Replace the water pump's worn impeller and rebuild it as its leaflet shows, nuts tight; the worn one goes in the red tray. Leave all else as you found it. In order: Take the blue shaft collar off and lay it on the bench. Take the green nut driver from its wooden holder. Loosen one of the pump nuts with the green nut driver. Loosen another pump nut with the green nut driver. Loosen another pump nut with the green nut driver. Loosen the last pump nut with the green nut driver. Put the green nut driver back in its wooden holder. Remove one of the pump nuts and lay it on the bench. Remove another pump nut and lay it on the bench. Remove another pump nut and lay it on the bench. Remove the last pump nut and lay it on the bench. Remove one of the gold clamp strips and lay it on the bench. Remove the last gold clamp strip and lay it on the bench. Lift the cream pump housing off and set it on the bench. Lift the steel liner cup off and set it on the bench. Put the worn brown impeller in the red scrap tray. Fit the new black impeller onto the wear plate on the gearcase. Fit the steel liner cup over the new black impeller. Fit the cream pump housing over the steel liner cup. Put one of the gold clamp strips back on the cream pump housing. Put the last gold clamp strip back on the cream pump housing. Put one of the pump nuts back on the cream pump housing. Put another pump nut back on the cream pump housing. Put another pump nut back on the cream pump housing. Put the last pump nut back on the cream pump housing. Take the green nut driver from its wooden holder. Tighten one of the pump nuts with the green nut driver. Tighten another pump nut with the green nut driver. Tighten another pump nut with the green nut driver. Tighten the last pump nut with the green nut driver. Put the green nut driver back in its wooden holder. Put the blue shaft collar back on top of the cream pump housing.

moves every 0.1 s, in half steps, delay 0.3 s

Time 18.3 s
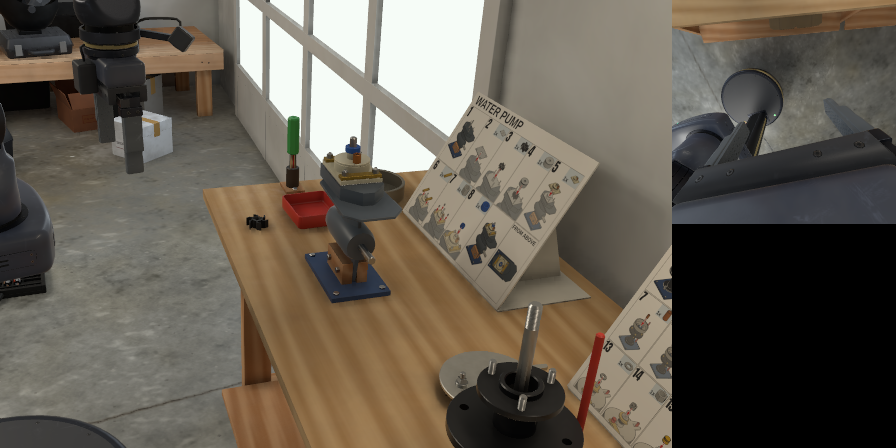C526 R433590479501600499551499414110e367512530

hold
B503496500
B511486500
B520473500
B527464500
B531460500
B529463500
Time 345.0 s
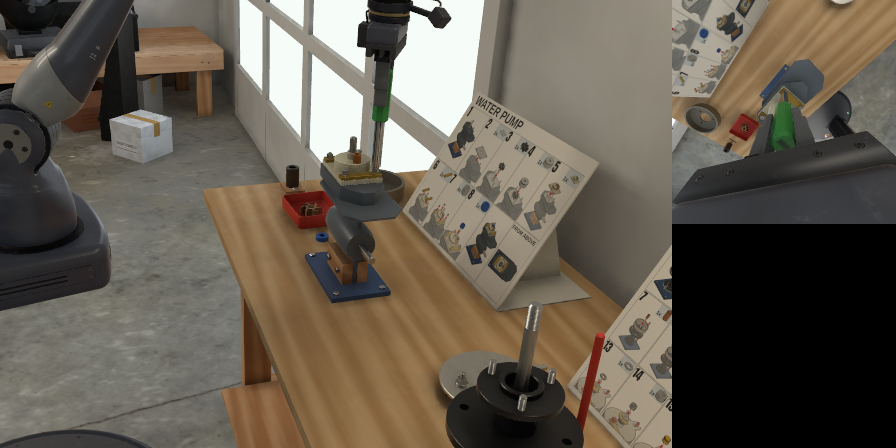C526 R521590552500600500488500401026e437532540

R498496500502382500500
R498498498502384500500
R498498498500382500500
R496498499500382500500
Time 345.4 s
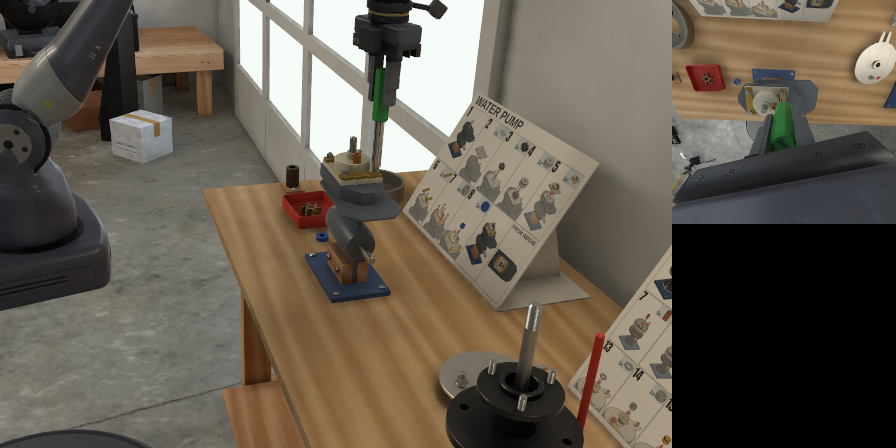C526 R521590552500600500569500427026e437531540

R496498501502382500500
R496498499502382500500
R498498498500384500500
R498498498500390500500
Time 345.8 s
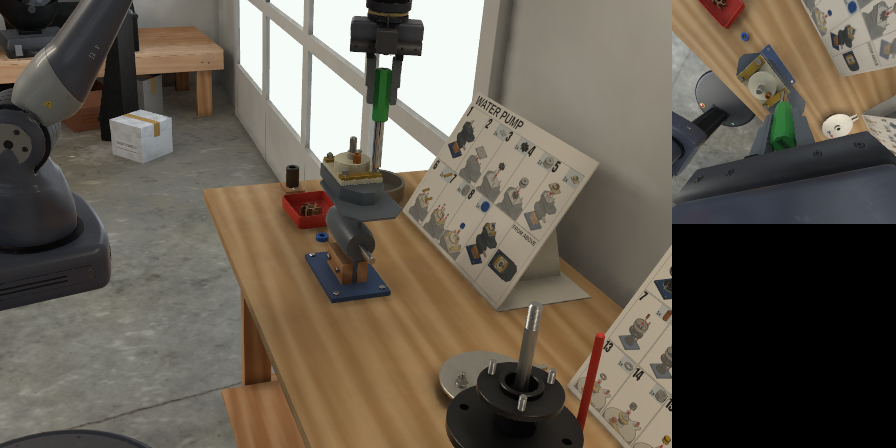C526 R520590552500600500600500507026e436531540

R498498498500430500500
hold
hold
R498498498500500500500
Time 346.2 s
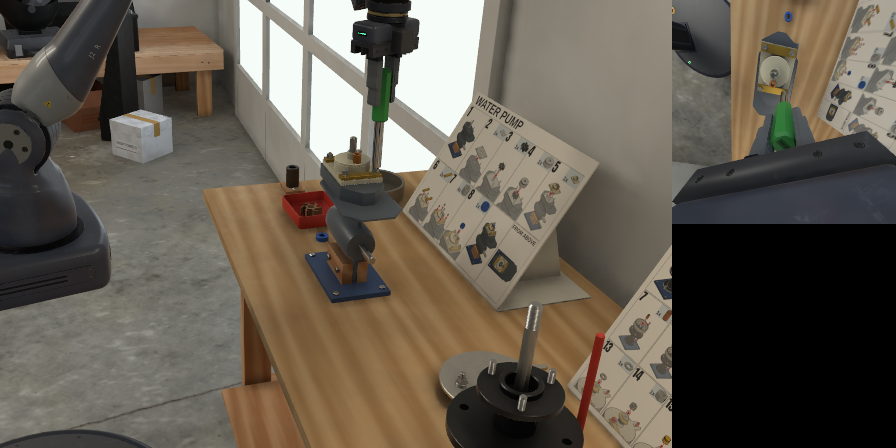C526 R520590552500600500564500577026e436531540

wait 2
R498500500
R496502501
R496506501
R498508500500508500500
R500506500500548500500
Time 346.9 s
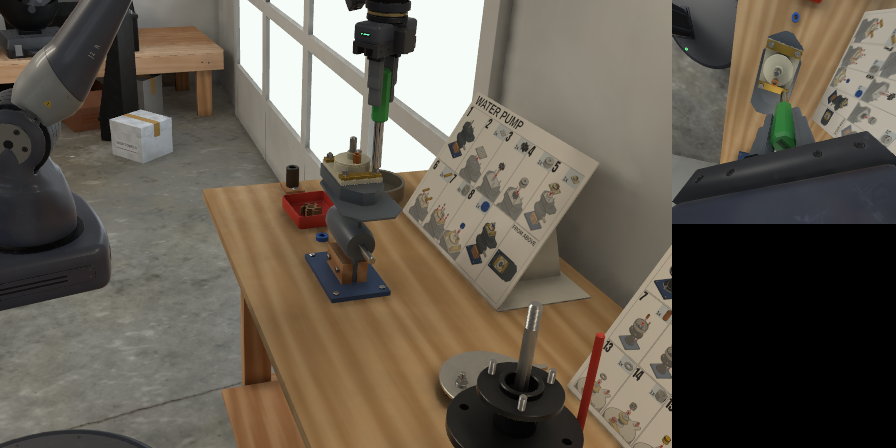C526 R520590552500600500560500580026e436531540

R500502500500592500500
R500500500500616500500
R500500500500620500500
R500500500500618500500
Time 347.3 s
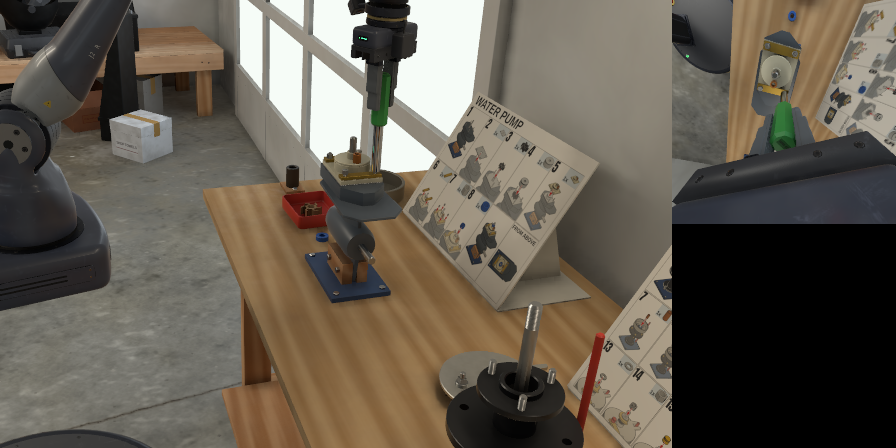C526 R520592552500600500571500571026e436531540

R500498500500618498500
R500498500500618498500
R500498498500618498500
R500498498500618498500
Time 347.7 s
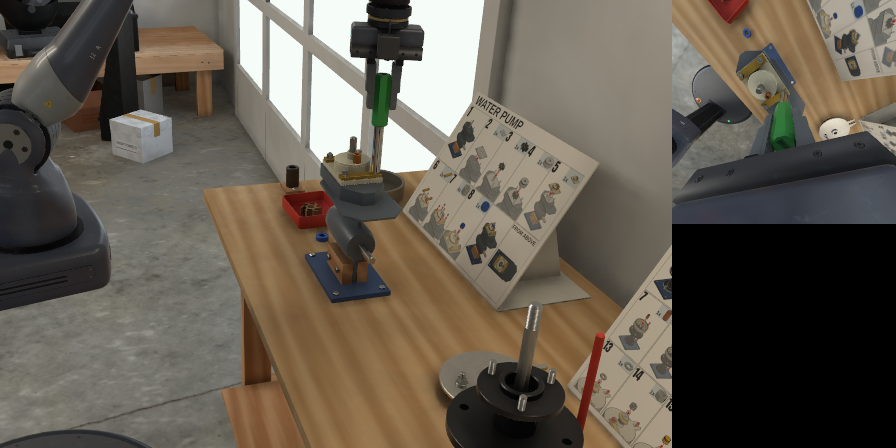C526 R520592552500600500600500491026e437531540

R500498498500618498500
R500498498500618498500
R500498498500618498500
R500498498500618498500
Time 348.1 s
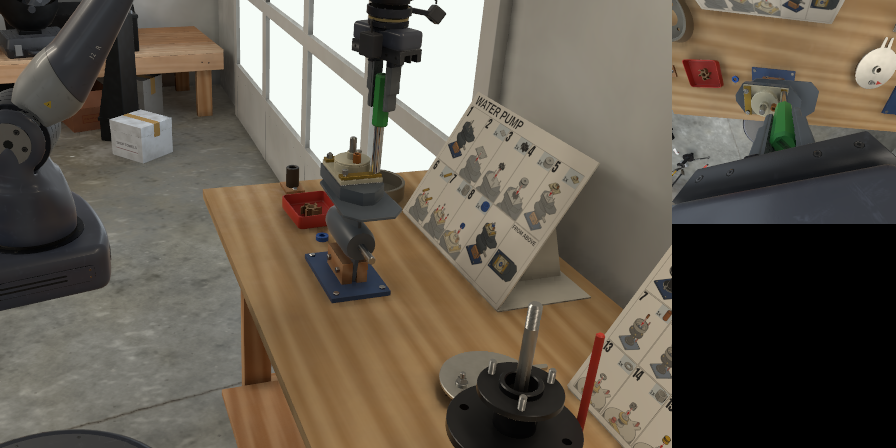C526 R521592552500600500556500417026e437531540

R500498498500620498500
R498498498498620498500
R498498498498618498500
R498498498500620498500
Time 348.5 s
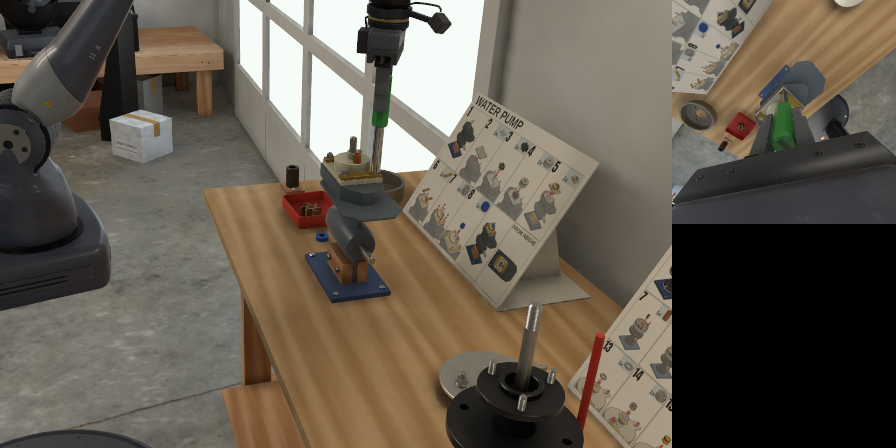C526 R521592551500600500472500404026e437532540

R498498498500618498500
R498498498498618498500
R498498498498618498500
R498498498498618498500
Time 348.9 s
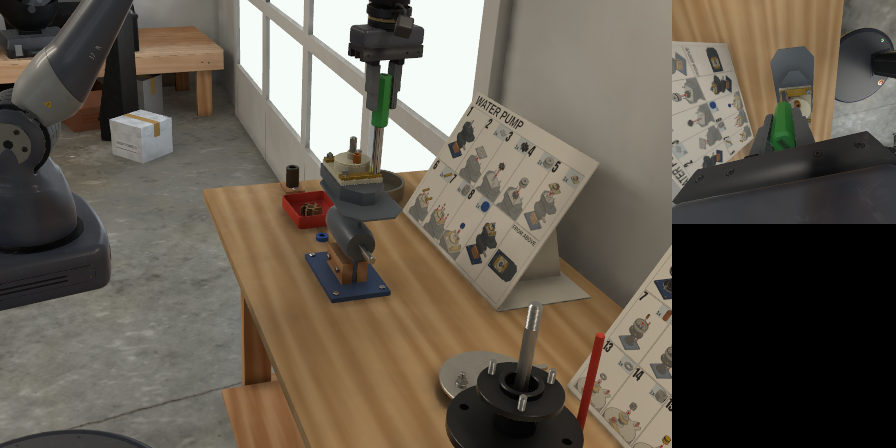C526 R520592551500600500408500462026e437531539

R498498498498618498500
R498498498498618498500
R498496498498610498500
R498490498500566498500
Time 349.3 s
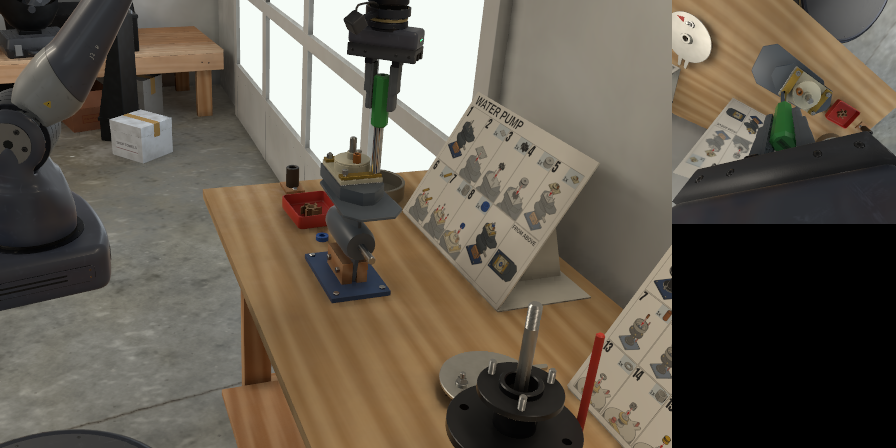C526 R520592551500600500412500547026e436531539

R498484498500510500500
R500486498500450500500
R500494500500406500500
R498498500500386500500
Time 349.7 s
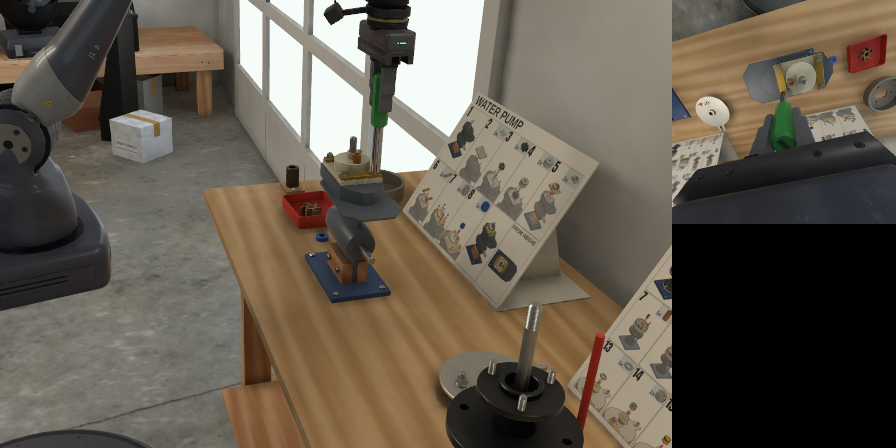C526 R520592551500600500465500594026e436531539

R498498498502382500500
R498498498502382502500
R500498498500382502500
R500498500500382500500
